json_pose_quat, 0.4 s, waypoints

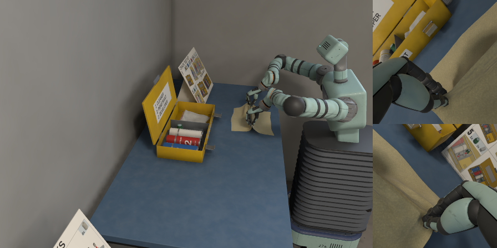R 518 -114 49, 0 0 -100, 100 0 0, 0, tips 12 35 104, 18 37 104, 3 42 105. L 510 117 47, 0 0 -100, -100 0 0, 0, tips 13 -31 105, 18 -42 105, 3 -41 105. Base. Camera 569 1779 946, 15 -86 -49, -98 -19 2
{"right": {"position": [0.518, -0.114, 0.049], "rotation": [0.003, -0.707, -0.707, 0.000], "gripper": 0.000, "thumb": [0.012, 0.035, 0.104], "index": [0.018, 0.037, 0.104], "middle": [0.003, 0.042, 0.105]}, "left": {"position": [0.510, 0.117, 0.047], "rotation": [0.001, 0.708, -0.706, 0.000], "gripper": 0.000, "thumb": [0.013, -0.031, 0.105], "index": [0.018, -0.042, 0.105], "middle": [0.003, -0.041, 0.105]}, "base": [0.000, 0.000, 0.000]}

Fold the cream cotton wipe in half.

{"right": {"position": [0.518, -0.116, 0.053], "rotation": [-0.001, -0.705, -0.709, -0.001], "thumb": [0.017, 0.066, 0.086], "index": [0.015, 0.020, 0.094], "middle": [0.004, 0.030, 0.099]}, "left": {"position": [0.510, 0.117, 0.051], "rotation": [-0.002, 0.705, -0.709, -0.002], "thumb": [0.017, -0.065, 0.087], "index": [0.015, -0.019, 0.092], "middle": [0.004, -0.031, 0.099]}}
